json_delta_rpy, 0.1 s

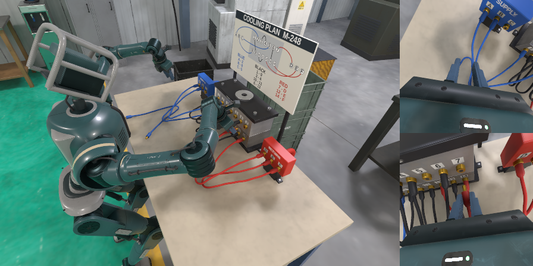R 591 -146 146, 57 -1 -82, 0 -100 1, 16. L 477 338 210, 37 14 -92, 33 -94 -1, 28. Base. Camera 118 -764 808, 33 67 -67, 90 -44 1

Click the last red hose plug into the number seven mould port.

{"right": {"position": {"x": 2.9, "y": 0.9, "z": -1.6}, "rotation": {"roll": 0.3, "pitch": -0.2, "yaw": -0.5}, "grip": 0.00}}
